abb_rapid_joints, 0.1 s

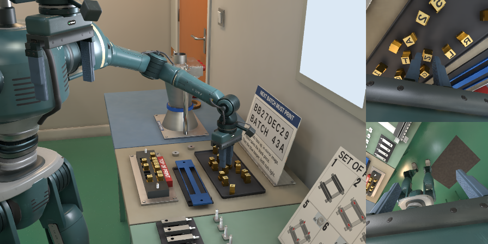R joints 151 41 -119 102 -45 97 -128, 370 -192 520, 0 0 -100, 0 -100 0, 110. L joints 25 69 -42 79 -107 72 -13, 400 514 49, 0 0 -100, -28 -96 0, 23. Torso joints 490. Base. Camera 887 -752 749, -42 82 -38, 89 46 0
T_ROB_R: MoveAbsJ [151.1,40.6,-118.8,101.9,-44.6,97.1,-127.7], vmax, fine, tool0;
T_ROB_R: g_MoveTo 110.0;
T_ROB_L: MoveAbsJ [24.7,68.6,-41.9,78.7,-106.7,71.6,-13.0], vmax, fine, tool0;
T_ROB_L: g_MoveTo 23.0;
Set_torso [489.9];
Set_base [0.0,0.0,0.0];

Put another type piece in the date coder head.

T_ROB_L: MoveAbsJ [24.7,68.2,-42.1,78.5,-107.0,71.4,-12.9], vmax, fine, tool0;
Set_base [-0.1,0.0,0.0];
